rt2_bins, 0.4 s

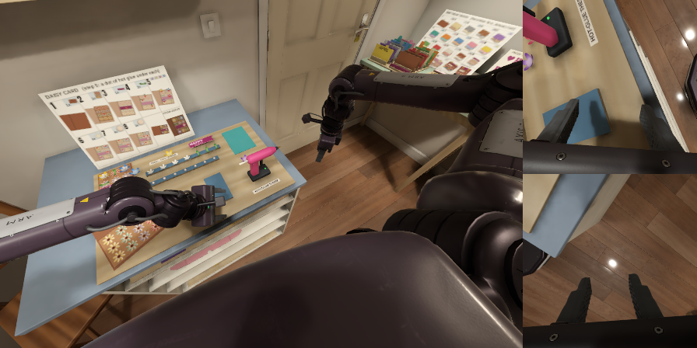R 456 -420 76, -1 0 -100, 74 -67 0, 44. L 404 -5 65, 28 -48 -83, -84 29 -45, 72. Base. Head -23 55. Camera 122 -29 598, 53 -22 -82, -38 -92 0

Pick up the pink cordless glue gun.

0 128 128 128 128 127 128 153 122 96 133 100 133 179 88 128 128 128 128 128
